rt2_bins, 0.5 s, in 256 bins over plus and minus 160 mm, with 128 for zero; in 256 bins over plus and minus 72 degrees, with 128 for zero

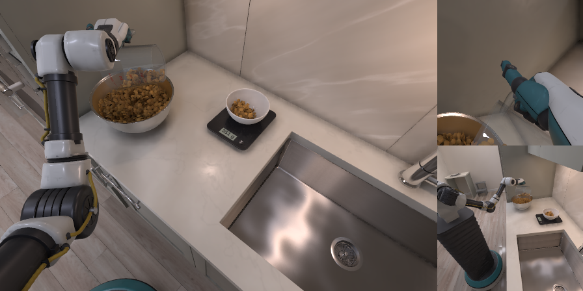R 716 -236 1167, 51 -2 -86, 86 3 51, 0, tips 66 95 79, 23 45 60, 5 46 58, -12 43 53, -29 46 54. Camera 91 -436 1550, 58 -10 -81, -12 -99 4

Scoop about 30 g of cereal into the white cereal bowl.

0 123 99 138 164 122 127 255 128 128 128 128 128 128 128 128 128 128 128 128 128 128 128
